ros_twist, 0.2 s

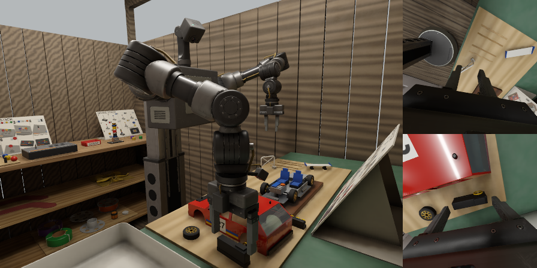R 556 -475 900, 0 0 -100, 97 -24 0, 97. L 397 249 1046, 0 0 -100, 100 10 0, 38. Base. Camera 787 -906 1215, -57 80 -16, 82 58 -3

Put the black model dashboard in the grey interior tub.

right_twist: {linear: {x: 0.001, y: 0.003, z: -0.077}, angular: {x: -0.01, y: 0.06, z: 0.04}}
right_gripper: {position: 0.097}
left_twist: {linear: {x: 0.000, y: 0.000, z: 0.000}, angular: {x: 0.00, y: 0.00, z: 0.00}}
left_gripper: {position: 0.038}
cmd_vel: {linear: {x: 0.000, y: 0.000}, angular: {z: 0.00}}
